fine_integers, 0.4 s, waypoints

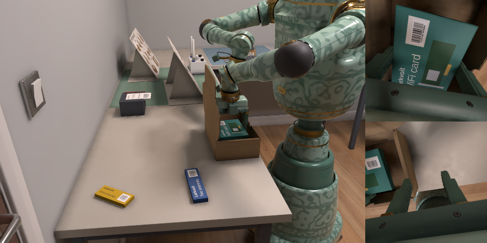R 355 -61 936, 24 -3 -97, -12 -99 0, 50. L 404 94 860, -2 1 -100, -99 12 2, 99. Base. Camera 781 1019 1370, -19 -88 -43, -97 23 -4
35519,-6120,93559,30947,-1894,3758,5011,40393,9393,86021,20755,-23476,-233,9854,0,0,0

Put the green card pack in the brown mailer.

35451,-6113,93557,30948,-1892,3765,5011,40275,9469,81919,20775,-23501,-164,9654,-8,8,6
